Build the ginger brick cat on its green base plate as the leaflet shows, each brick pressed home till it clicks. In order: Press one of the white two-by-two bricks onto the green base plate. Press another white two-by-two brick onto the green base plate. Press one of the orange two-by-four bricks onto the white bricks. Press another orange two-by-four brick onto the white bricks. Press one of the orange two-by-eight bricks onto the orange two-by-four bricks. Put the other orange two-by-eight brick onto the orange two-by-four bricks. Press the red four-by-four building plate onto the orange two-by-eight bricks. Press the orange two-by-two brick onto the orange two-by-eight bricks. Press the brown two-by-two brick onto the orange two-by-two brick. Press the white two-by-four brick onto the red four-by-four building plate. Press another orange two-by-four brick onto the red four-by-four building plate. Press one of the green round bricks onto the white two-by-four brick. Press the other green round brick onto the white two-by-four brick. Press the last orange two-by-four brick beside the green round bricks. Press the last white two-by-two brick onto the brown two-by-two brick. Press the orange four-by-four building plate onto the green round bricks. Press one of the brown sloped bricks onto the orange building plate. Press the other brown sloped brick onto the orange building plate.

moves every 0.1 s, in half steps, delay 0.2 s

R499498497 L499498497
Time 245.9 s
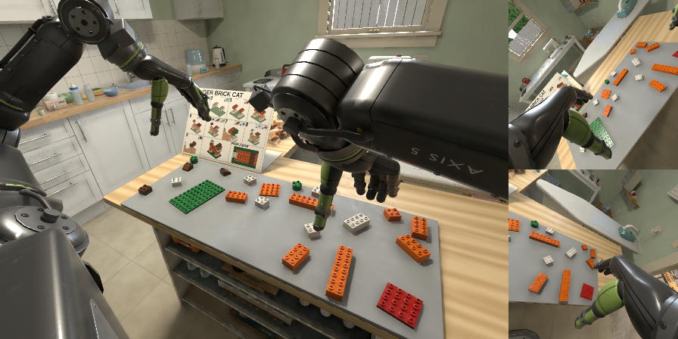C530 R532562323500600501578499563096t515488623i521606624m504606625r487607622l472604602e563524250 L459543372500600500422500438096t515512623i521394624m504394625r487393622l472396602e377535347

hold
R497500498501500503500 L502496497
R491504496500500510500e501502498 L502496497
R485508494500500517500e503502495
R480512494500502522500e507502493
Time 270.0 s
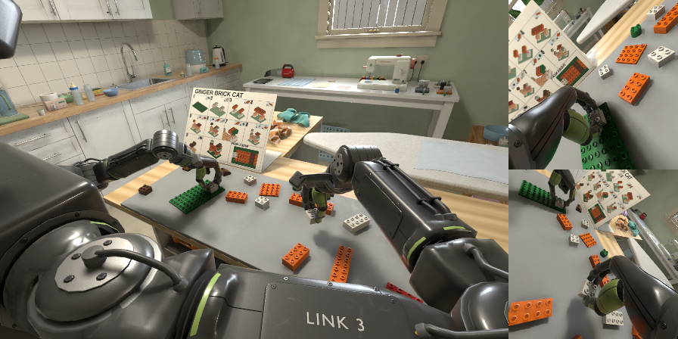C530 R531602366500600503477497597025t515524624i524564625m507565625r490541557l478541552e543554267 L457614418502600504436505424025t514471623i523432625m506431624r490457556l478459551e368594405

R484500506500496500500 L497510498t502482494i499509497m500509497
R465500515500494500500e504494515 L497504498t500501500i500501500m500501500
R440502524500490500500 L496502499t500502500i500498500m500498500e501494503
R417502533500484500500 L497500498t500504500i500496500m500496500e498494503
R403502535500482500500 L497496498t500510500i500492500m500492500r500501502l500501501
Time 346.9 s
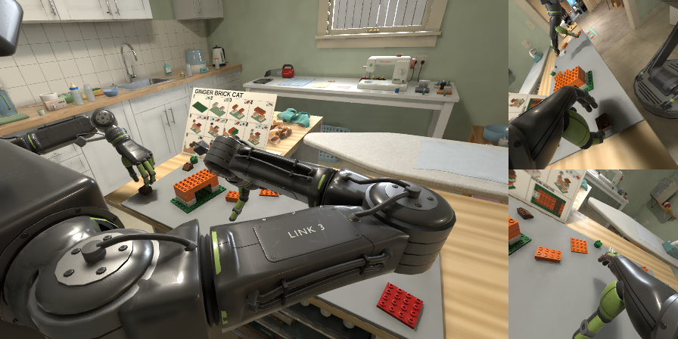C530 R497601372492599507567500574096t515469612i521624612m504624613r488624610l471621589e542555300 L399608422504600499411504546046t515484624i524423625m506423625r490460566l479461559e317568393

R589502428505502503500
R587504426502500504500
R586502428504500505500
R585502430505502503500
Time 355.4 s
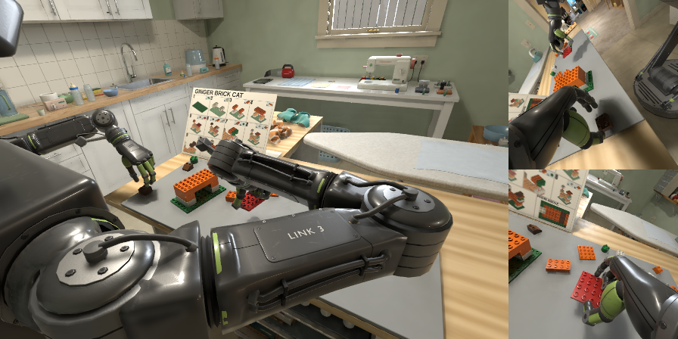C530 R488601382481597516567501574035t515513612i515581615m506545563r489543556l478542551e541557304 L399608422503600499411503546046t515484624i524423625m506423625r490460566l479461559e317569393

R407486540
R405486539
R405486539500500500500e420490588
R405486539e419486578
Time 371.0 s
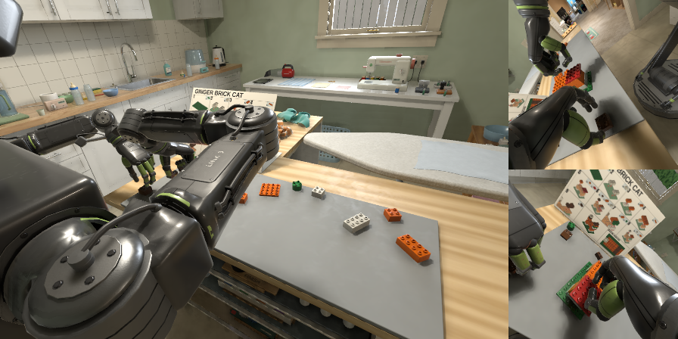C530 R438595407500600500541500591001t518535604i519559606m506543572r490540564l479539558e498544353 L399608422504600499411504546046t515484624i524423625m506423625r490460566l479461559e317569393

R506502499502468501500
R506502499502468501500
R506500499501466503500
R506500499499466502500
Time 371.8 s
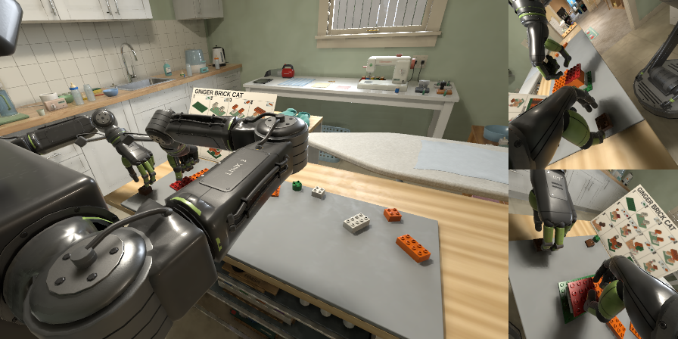C530 R440597408500600500490500599007t518531606i518563608m506543575r490540566l478539560e510547346 L399608422503600499411504546046t515484624i524423625m506423625r490460566l479461559e317568393

R506502499500466500500
R506502499502466501500
R506502499501466503500
R507502497499466502500
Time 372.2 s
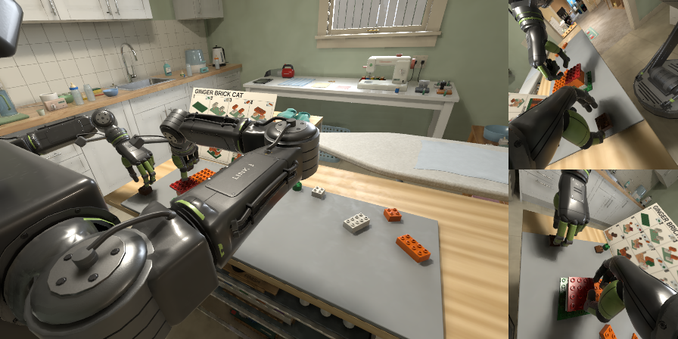C530 R441598408501600500465500594007t518531606i518563608m506543575r490540566l478539560e514549343 L399608422504600499411504546046t515484624i524423625m506423625r490460566l479461559e317569393

R506502499500466500500
R506500499502466501500
R506500499502468501500
R506504499500470500500e499508502
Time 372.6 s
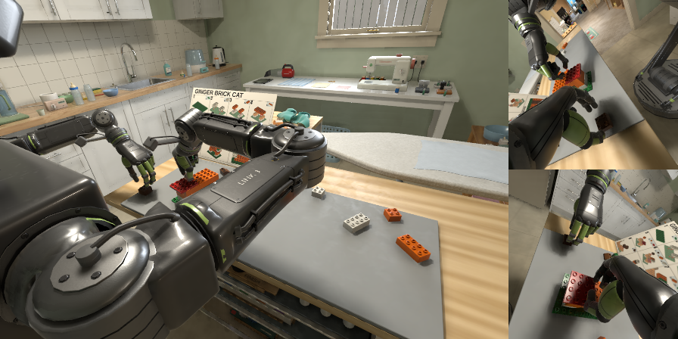C530 R442599409500600500442500581007t518531606i518563608m506543575r490540566l478539560e516552342 L399608422504600499411504546046t515484624i524423625m506423625r490460566l479461559e317569393

R504508498500480500500
R502512497
R501516498
R499518497
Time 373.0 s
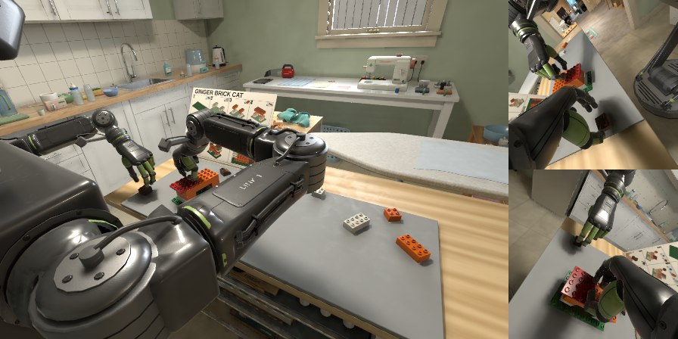C530 R443600409500600500426500567007t518531606i518563608m506543575r490540566l478539560e517554341 L399608422503600499411504546046t515484624i524423625m506423625r490460566l479461559e317569393

R501518496
R501518496
R502526497t499499501
R502530497t499499502
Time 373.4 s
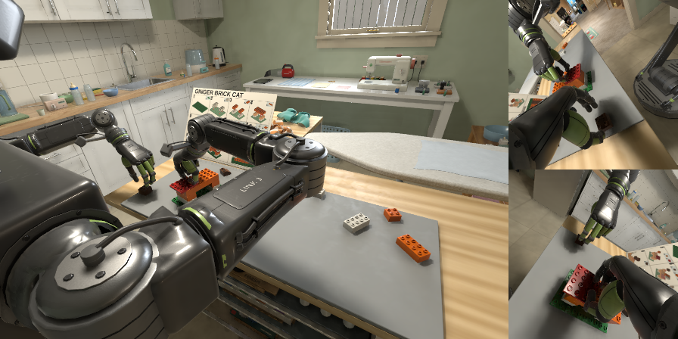C530 R443603409499600501426499567007t518531605i518563607m506543575r490540566l478539560e517556341 L399608422503600499411504546046t515484624i524423625m506423625r490460566l479461559e317569393

R502528497i499501502
R502526497t500499503i500500501m500500499
R502518497t500502502i500497500m500500497r500500498l501500498
R502508497t500505500i501494498r500500497
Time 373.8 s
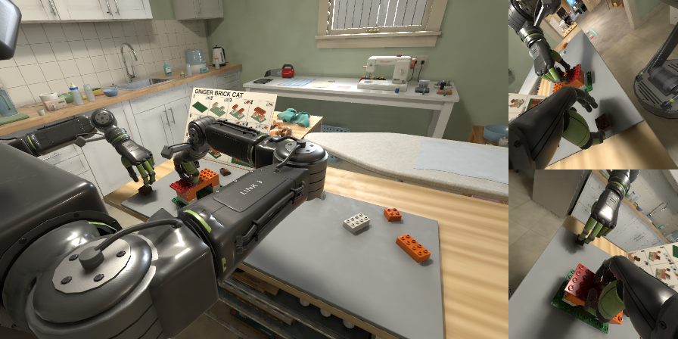C530 R443604409499600501426498567006t518532603i518563607m506543575r490540566l478539560e517557341 L399608421504600499411503546046t515484624i524423625m506423625r490460566l479461559e318569394

R501496498m500500497l501500497
R502484497i501495498m500500498r500500498
R503474495t500500501i501498499m500500499l500500499
R502468494t500495502i499504501m500500502r500500502l500500502
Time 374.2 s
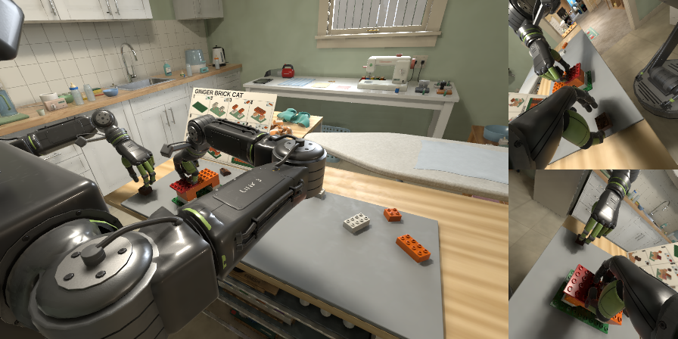C530 R443604409499600500426499567002t518535604i518561607m506543572r490540563l479539558e517556342 L399608422504600499411504546046t515484624i524423625m506423625r490460566l479461559e317569393

R501466496t500492503i499507503l500500502
R501464498
R500472500m500500502r500500502l500500502
R499482497l500500501
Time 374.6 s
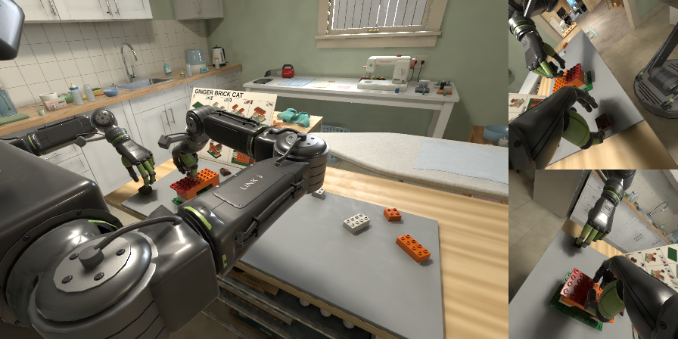C530 R443597409500600500426500567007t518531606i518563607m507543572r490540565l479539558e517554341 L399608422503600499411504546046t515484624i524423625m506423625r490460566l479461559e317569393

hold
hold
hold
Rt500499501i499501502m500500501
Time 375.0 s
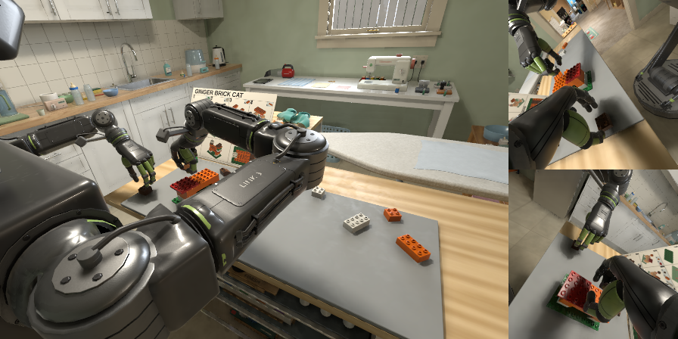C530 R443594409500600500426500567010t518529607i518565608m507543574r490540566l478539560e517552342 L399608422503600499411504546046t515484624i524423625m506423625r490460566l479461559e317569393

Rt500493509i499509511m499501512
Rt501482517i501525517m498511532
Rt500470516i504534513m499540547
Rt499469509i504528505m501560538
Rt498477501i505513500m502546519
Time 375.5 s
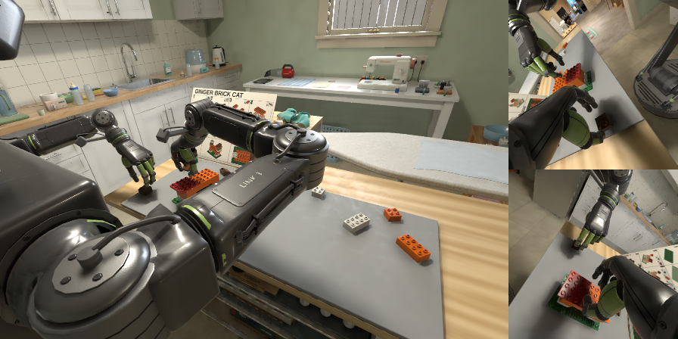C530 R443594409500600500426500567023t518522616i517576620m506544588r490540566l478539560e517552341 L399608422503600499411504546046t515484624i524423625m506423625r490460566l479461559e317569393

Rt497488498i504506499m501526502
Rt498494498m500511499
hold
hold
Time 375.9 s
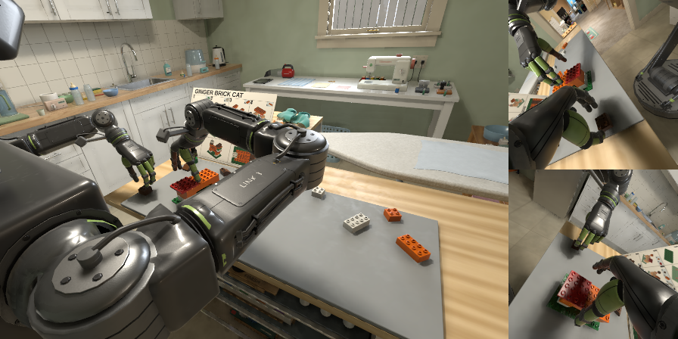C530 R443594409500600500426500567096t516490624i523604625m506601625r490540566l478539560e517552341 L399608422503600499411504546046t515484624i524423625m506423625r490460566l479461559e317569393

R502496497t500502501i500499500m500499500
R512498496500506500500t500518502i500488501m500488500e506490495
R527500492500512500500i500487501
R548500487501522498500t500513500i500487500m500488500
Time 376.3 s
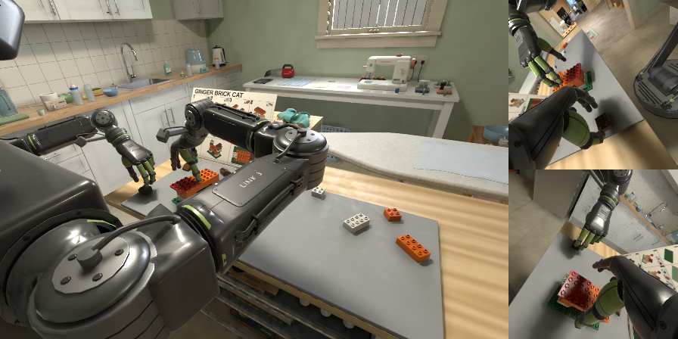C530 R443594409500600500426500568096t515489623i524604625m506605625r490540566l478539560e517552341 L399608422504600499411504546046t515484624i524423625m506423625r490460566l479461559e317569393

R563504483500530500500t500508499i500488500m500488500
R571502481500534500500t500512500i500488500m500488500
R577504480500536500500t500508500i500488500m500488500
R576504482500536500500t500506500i500495500m500495500
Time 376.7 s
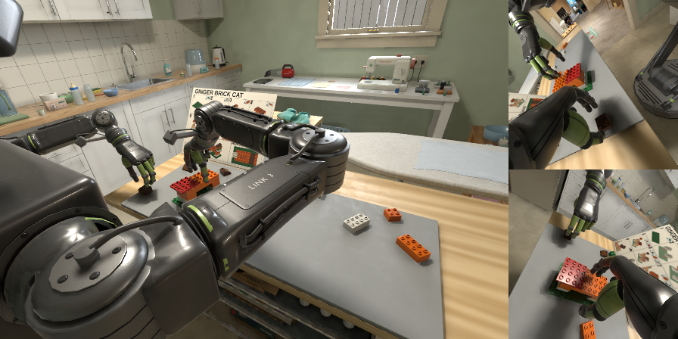C530 R455595406500600500440500580066t515507624i524587625m506589625r490540566l478539560e523550335 L399608422503600499411504546046t515484624i524423625m506423625r490460566l479461559e317569393

R576504482500536500500t500503500i500496500m500495500
R577504480500536500500m500498500e529490454
R575504479500536500500t501514498i499492499m500492498r500501498l500500498
R577502480501536498500t500506499i500497499m500497499r500501500l501500500
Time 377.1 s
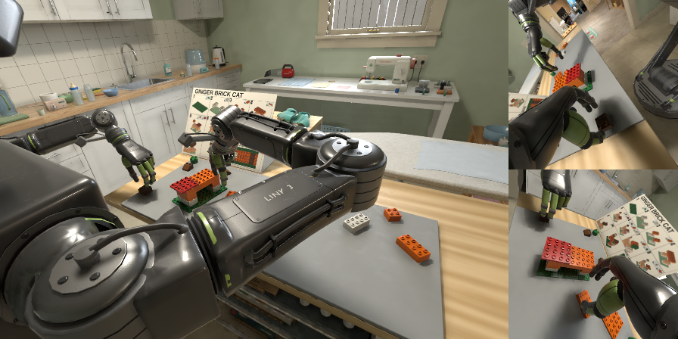C530 R472596403499600501465499594049t515515624i524578625m506580625r490540566l479539560e532550324 L399608422504600499411504546046t515484624i524423625m506423625r490460566l479461559e317568393

R576504482500536500500t499499500i500501500m500499500
R576504482500536500500t499493501r500500501l500500501
R576504482500534500500
R577504480498536499500
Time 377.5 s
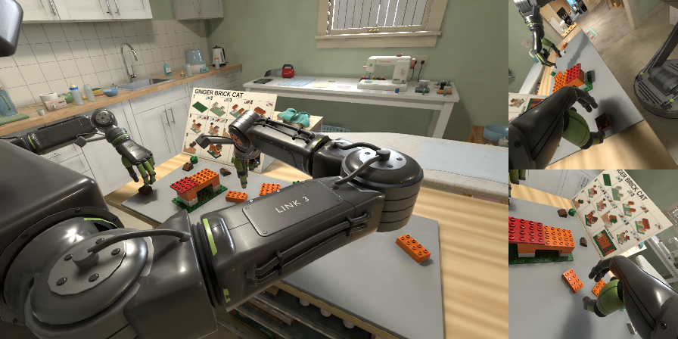C530 R487597399499600501489499599038t516522624i524574625m506576624r490541566l479539559e537549314 L399608422504600499411504546046t515484624i524423625m506423625r490460566l479461559e317568393

R577504480499536497500
R574504481501536498500e510496468
R576504482501536498500
R576502482500536500500
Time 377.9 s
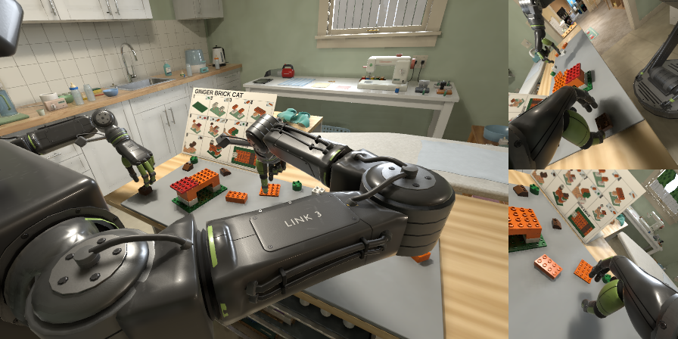C530 R506598395500600501520499598045t515517624i524577625m506577625r490541566l478539560e541550305 L399608422504600499411504546046t515484624i524423625m506423625r490460566l479461559e317568393

R576502482500536500500
R577504480501536498500
R576504482501536498500
R576504482500536500500
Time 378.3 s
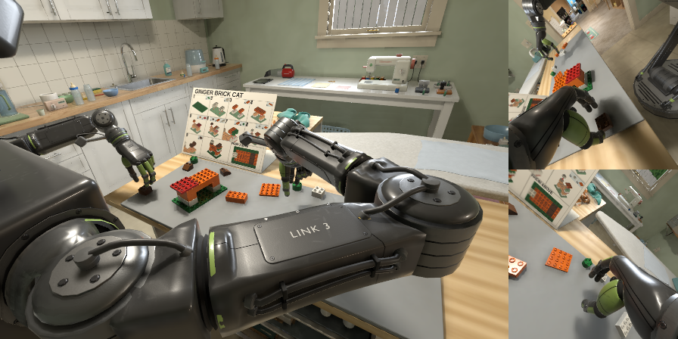C530 R520599392500600502543498590045t515517624i524577625m506577625r490540566l478539560e543550299 L399608422503600499411504546046t515484624i524423625m506423625r490460566l479461559e317569393

R576504482498536499500e501494491
R576504482499536497500
R574502481501536498500
R574504481500536500500
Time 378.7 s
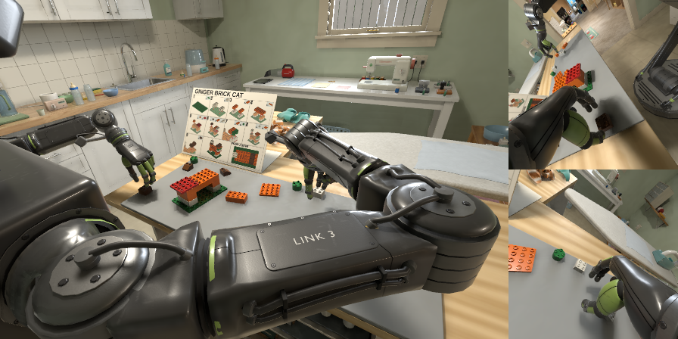C530 R540601388501600501569498572045t515517624i524577625m506577625r490540566l478539560e543550295 L399608422503600499411504546046t515484624i524423625m506423625r490460566l479461559e317569393

R576504482500536500500
R575504483501536498500
R573504482499536497500
R573502482499536497500e497498515
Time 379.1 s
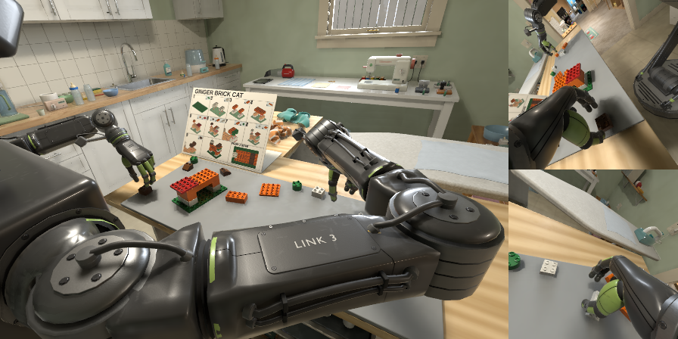C530 R557602384502600501586498550045t515517624i524577625m506577625r490540566l478539560e544551294 L399608422503600499411504546046t515484624i524423625m506423625r490460566l479461559e317569393

R576502482501536498500e497496518
R576504482501536498500e496500519
R574508481498536499500
R566510482498532499500
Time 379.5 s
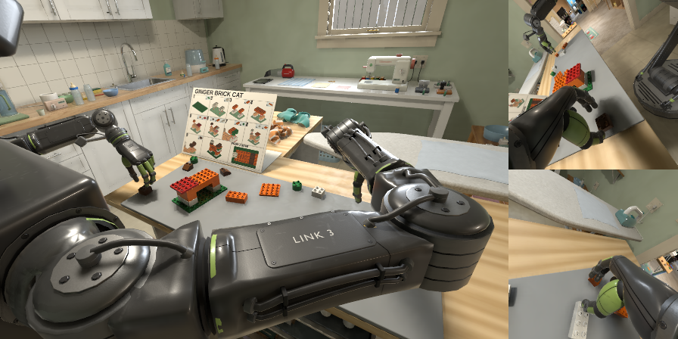C530 R573603380503600501597497525045t515517624i524577625m506577625r490540566l478539560e543551296 L399608422503600499411503546046t515484624i524423625m506423625r490460566l479461559e317568393

R552510488501526498500
R536512491501516498500
R519512494501506498500
R508508496
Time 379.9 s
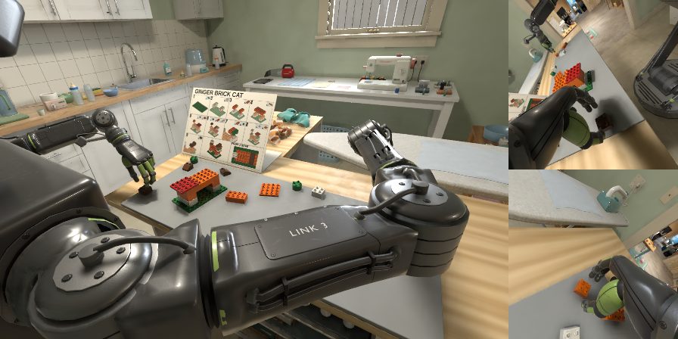C530 R587606377503600500600497502045t515517624i524577625m506577625r490540566l478539560e542553301 L399608422503600499411503546046t515484624i524423625m506423625r490460566l479461559e317568393

hold
hold
hold
hold
hold
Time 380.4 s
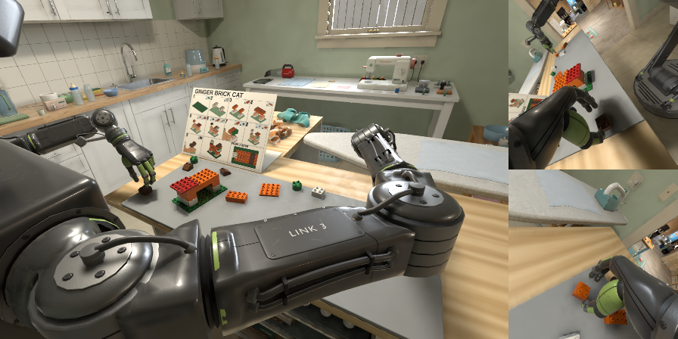C530 R589608377503600500600497501045t515517624i524577625m506577625r490540566l478539560e542554302 L399608422503600499411503546046t515484624i524423625m506423625r490460566l479461559e317568393

R498500499
hold
R498498499
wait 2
R498510499500502500500
R500524500t500502500
R500528500t501509499i500497500m500497500r500500499l501500499
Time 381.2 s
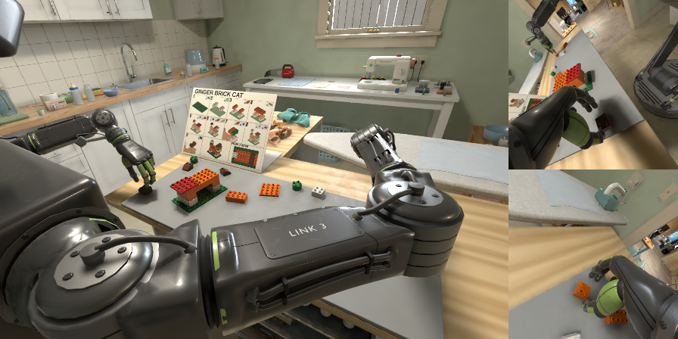C530 R588608377503600500600497501045t515517624i524577625m506577625r490540566l478539560e542554302 L399608422503600499411503546046t515484624i524423625m506423625r490460566l479461559e317568393

R498522499t500503500r500499500l501500500
R498514499t501510498i500495499m500495499r500500499l500500499
R498508499t500502500i500496500m500496500r500500501l500500501
Rt500503500i500496500m500496500
